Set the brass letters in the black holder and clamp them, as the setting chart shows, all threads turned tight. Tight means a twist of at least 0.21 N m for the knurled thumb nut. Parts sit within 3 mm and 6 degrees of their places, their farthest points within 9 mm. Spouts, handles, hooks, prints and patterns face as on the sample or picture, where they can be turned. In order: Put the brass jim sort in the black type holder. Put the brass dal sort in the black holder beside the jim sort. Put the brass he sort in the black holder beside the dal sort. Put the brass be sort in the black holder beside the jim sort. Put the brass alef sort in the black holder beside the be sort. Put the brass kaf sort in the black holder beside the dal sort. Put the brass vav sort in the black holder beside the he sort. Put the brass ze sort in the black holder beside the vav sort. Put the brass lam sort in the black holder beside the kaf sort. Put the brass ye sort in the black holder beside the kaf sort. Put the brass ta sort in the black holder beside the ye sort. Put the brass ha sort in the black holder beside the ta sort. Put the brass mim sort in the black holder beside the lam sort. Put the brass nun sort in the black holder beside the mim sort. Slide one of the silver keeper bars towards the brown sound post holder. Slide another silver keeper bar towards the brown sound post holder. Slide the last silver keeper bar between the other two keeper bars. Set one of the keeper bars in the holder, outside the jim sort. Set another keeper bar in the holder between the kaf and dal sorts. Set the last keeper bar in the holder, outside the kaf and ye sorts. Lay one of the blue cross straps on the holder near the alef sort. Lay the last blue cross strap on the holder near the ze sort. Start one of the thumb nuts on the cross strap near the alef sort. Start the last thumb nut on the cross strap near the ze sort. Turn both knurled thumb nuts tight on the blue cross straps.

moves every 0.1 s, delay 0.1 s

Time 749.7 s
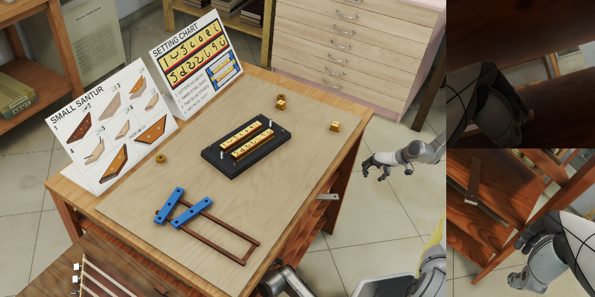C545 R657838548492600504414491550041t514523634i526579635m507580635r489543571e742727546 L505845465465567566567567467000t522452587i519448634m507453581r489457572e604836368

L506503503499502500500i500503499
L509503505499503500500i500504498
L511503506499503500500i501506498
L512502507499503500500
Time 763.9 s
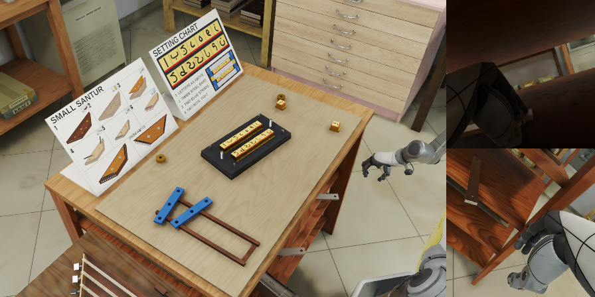C545 R657838548492600504414491550041t514523634i526579635m507580635r489543571e742727546 L469845472462569562569565470000t522452587i518445636m507453581r489457572e576822383

Li501506498
Li501506498
Li501506498
L502502500i501506498
L503503501i501506498
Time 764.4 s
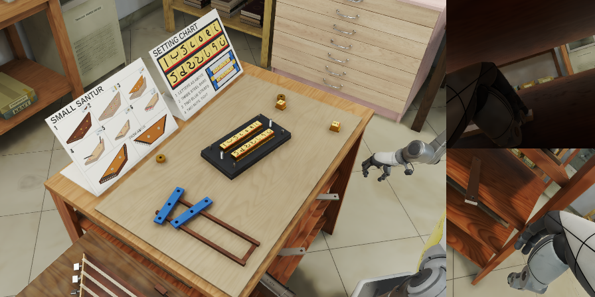C545 R657837548492600504414491550041t514523634i526579635m507580635r489543571e742727546 L469845472462568563569566470000t522452587i518446635m507453581r489457572e576822383

L507503502500501500500i501507498
L510502504500502500500i501508497
L513502505499503499500
L515503506499503499500
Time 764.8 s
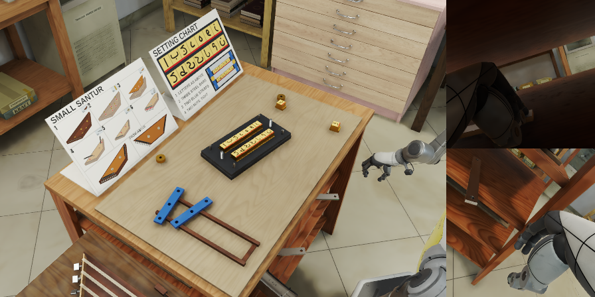C545 R657837548492600504414491550041t514523634i526579635m507580635r489543571e742727546 L473845474464569563568566468000t522452587i519450634m507453581r489457572e577824382

L516503506500503500500
L516503507500504500500
L516503507499504500500
L516503507499503500500i500503499
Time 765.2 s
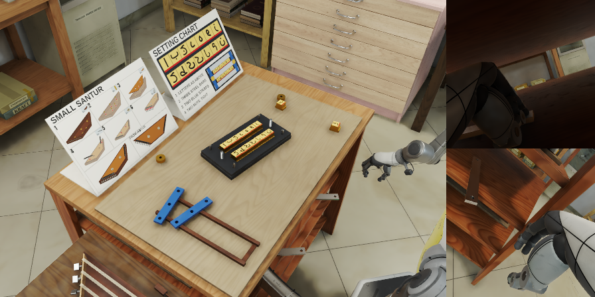C545 R657837548492600504414491550041t514523634i526579635m507580635r489543571e742727546 L480845477467569564566566464000t522453587i519450634m507453581r489457572e579825380

L516503507500503500500
L516504507500504499500i500502499
L516503506500504499500
L516503506499503500500
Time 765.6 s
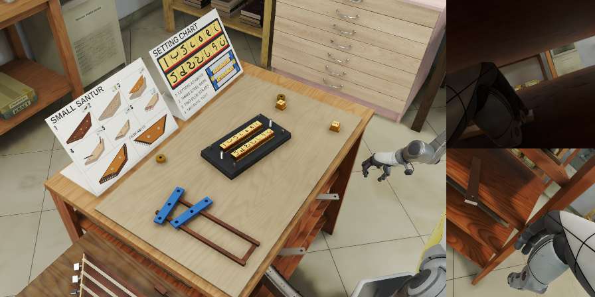C545 R657837548492600504414491550041t514523634i526579635m507580635r489543571e742727546 L486845479470569566564566461000t522453587i519449634m507453581r489457572e581826378

L516503507499503500500
L516503507499504500500
L516503507500504500500
L516503507500503500500
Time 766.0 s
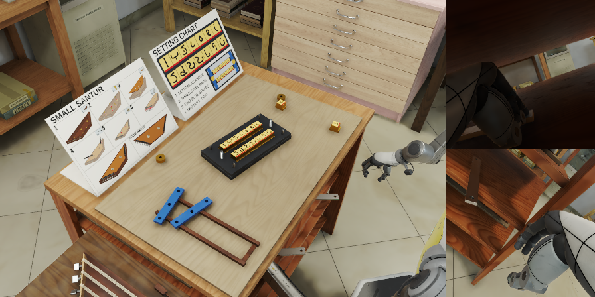C545 R657837548492600504414491550041t514523634i526579635m507580635r489543571e742727546 L493845483473569567562566457000t522453587i519450634m507453581r489457572e582827376

L516503507499503500500
L516503507499504500500
L516503507500504500500
L516503506500503500500i500502499
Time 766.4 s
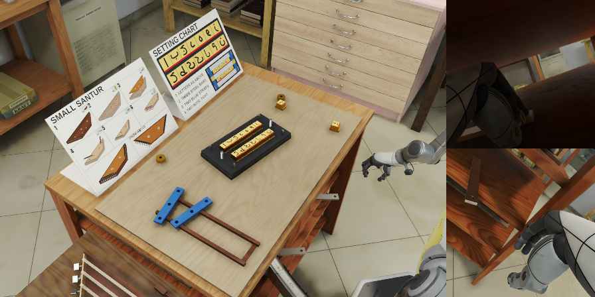C545 R657837548492600504414491550041t514523634i526579635m507580635r489543571e742727546 L500845486475569568559566454000t522453587i519450634m507453581r489457572e584828375

L517503507499503500500
L516503507499504500500
L516503507500504500500
L516503506500503500500i500501499
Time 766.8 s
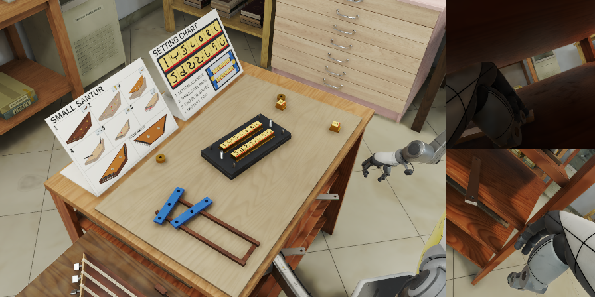C545 R657837548492600504414491550041t514523634i526579635m507580635r489543571e742727546 L506845489478569569556566451000t522453587i519450634m507453581r489457572e585829374

L516503507499503500500
L516503507499503500500
L516503507500504500500
L516503507500504500500i500501499
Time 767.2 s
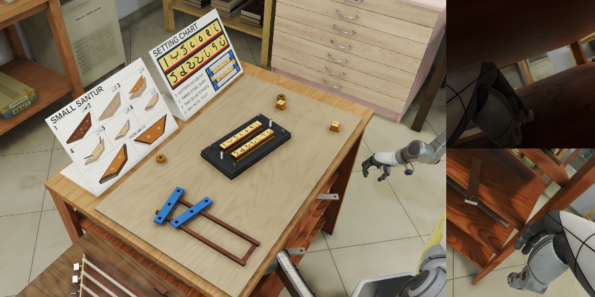C545 R657837548492600504414491550041t514523634i526579635m507580635r489543571e742727546 L512845492481570569554566448000t522453587i519450634m507453581r489457572e586829374

L515503506499503500500
L516503507499503500500i500500499
L516503507500503500500
L516503506500503500500i500499500
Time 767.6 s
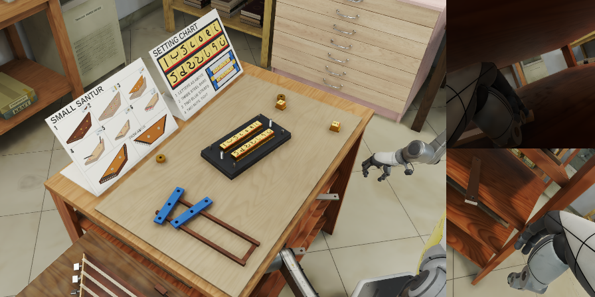C545 R657837548492600504414491550041t514523634i526579635m507580635r489543571e742727546 L518845494483570570552566446000t522453587i519449634m507453581r489457572e587830374

L515503506499503500500
L512503505499503500500i500498500
L508503503i500498500
L505503502500501500500i499497500
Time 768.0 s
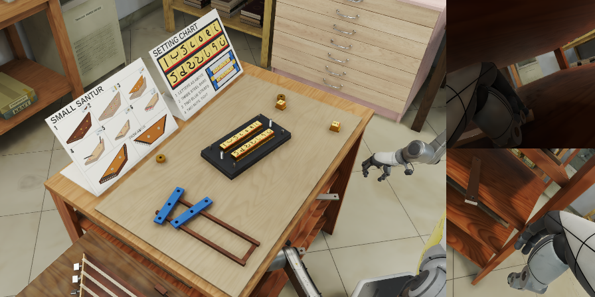C545 R657837548492600504414491550041t514523634i526579635m507580635r489543571e742727546 L523845496485570570549566444000t522453587i519448634m507453581r489457572e588830373

Li499497500
Li499497500
Li499497500
Li499497500
Li499497500
L502502500i499497500
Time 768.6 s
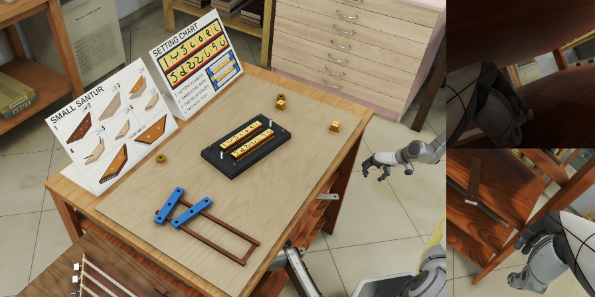C545 R657837548492600504414491550041t514523634i526579635m507580635r489543571e742727546 L524845497486570570549566444000t522452587i518446635m507453581r489457572e588830374

L504502500500501500500i499497500
L508502499i499497500
L511502499499502500500
L514501500499503501500
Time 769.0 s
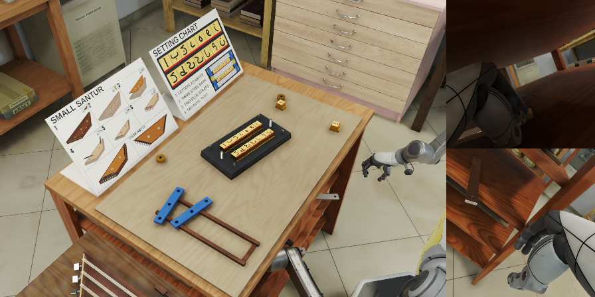C545 R657837548492600504414491550041t514523634i526579635m507580635r489543571e742727546 L527845497487570570548566443000t522452587i518444636m507453581r489457572e589831372

L516501500500503501500i500499500
L517501500500503501500
L517501500499503501500
L517501499499503500500
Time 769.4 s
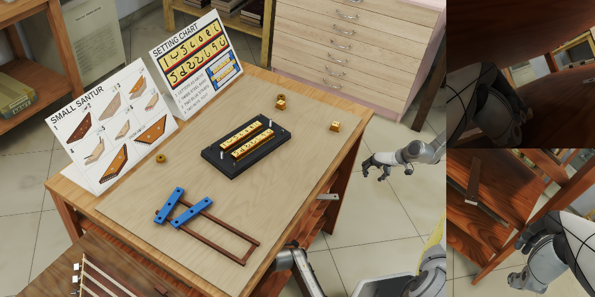C545 R657837548492600504414491550041t514523634i526579635m507580635r489543571e742727546 L533845497488570570544567440000t522452587i518444636m507453581r489457572e590831370

L517502499500503500500
L518501500500503501500i500500499
L518501500499503501500
L517502500499503500500
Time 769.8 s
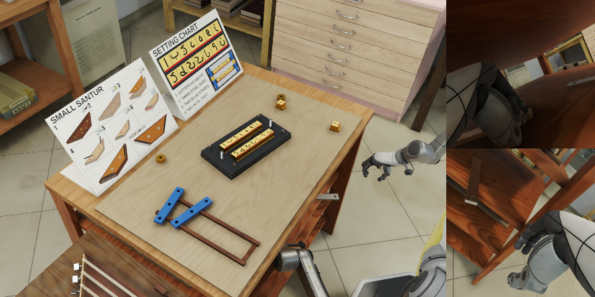C545 R657837548492600504414491550041t514523634i526579635m507580635r489543571e742727546 L541845497490571570541567438000t522452587i518444636m507453581r489457572e592832368

L517502500500503500500
L518502500500503500500i500501499
L518501500500503501500
L518502499499503501500
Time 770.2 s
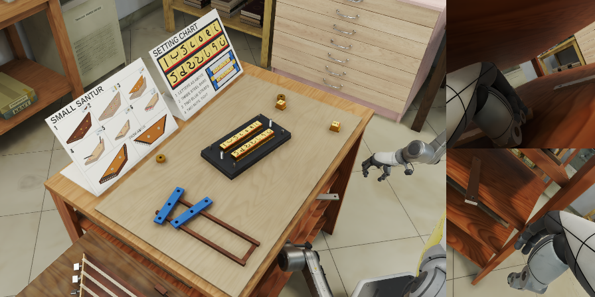C545 R657838548492600504414491550041t514523634i526579635m507580635r489543571e742727546 L548845497492571570538567437000t522452587i518445635m507453581r489457572e594833366

L518502499499503500500
L517502500500503500500
L517502500500503501500
L518502500499503501500
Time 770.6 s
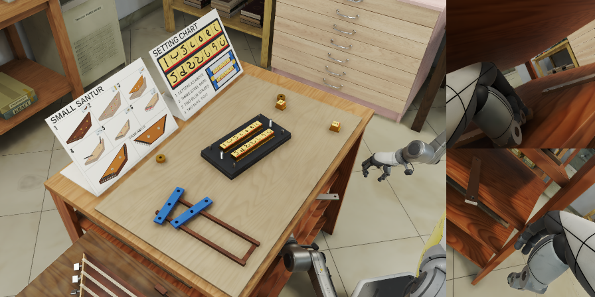C545 R657837548492600504414491550041t514523634i526579635m507580635r489543571e742727546 L555845497494571570535568435000t522452587i518445635m507453581r489457572e596834364

L518502500499503500500
L518502500500503500500e499499495
L518502499500503501500e500500495
L517502499499503501500e502501497
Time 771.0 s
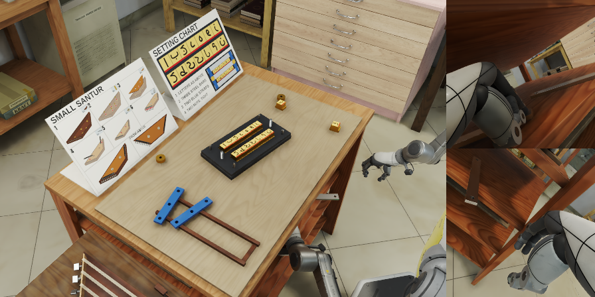C545 R657837548492600504414491550041t514523634i526579635m507580635r489543571e742727546 L562845497496571570531568433000t522452587i518445635m507453581r489457572e597834363

L517502500499503500500e503501498
L517502500500503500500e503501498
L518502500500503501500e503501497
L518501499500504501500e503501498
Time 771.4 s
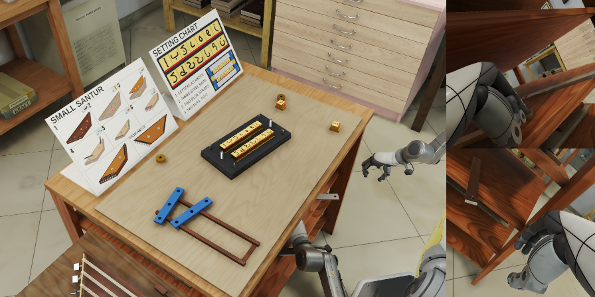C545 R657838548492600504414491550041t514523634i526579635m507580635r489543571e742727546 L569845497498571570528568432000t522452587i518445635m507453581r489457572e598834361

L517501499e504501498
L517501500499503501500e504501498
L518502500499503501500e503500499
L518502500500503500500e503501498
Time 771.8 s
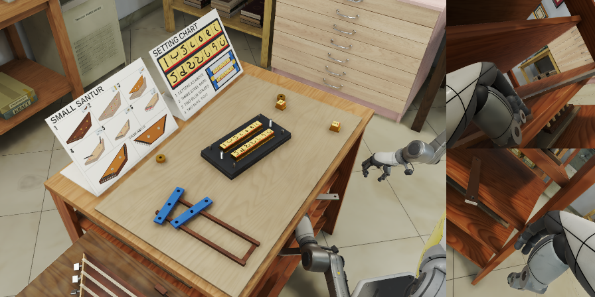C545 R657837548492600504414491550041t514523634i526579635m507580635r489543571e742727546 L577845497500572570523568430000t522452587i518446635m507453581r489457572e600835360

L517501499500503501500i500499500e503501498
L518501499500503501500e503501499
L517501500500503501500e504501499
L517501500499503500500e504501499
